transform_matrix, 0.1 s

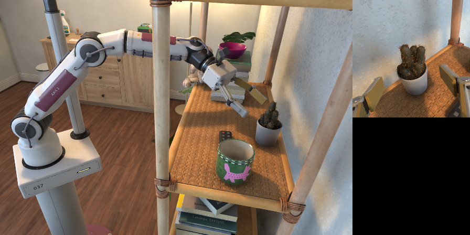R 566 591 1223, 89 20 -41, 22 -97 0, 102. Camera 996 21 1596, -71 47 -53, 54 84 2
matrix: 0.401 0.224 0.888 0.566 0.090 -0.975 0.205 0.591 0.912 -0.002 -0.411 1.223; gripper: 0.102

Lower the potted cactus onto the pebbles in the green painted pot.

matrix: 0.396 0.227 0.890 0.601 0.090 -0.974 0.208 0.600 0.914 -0.002 -0.407 1.207; gripper: 0.100
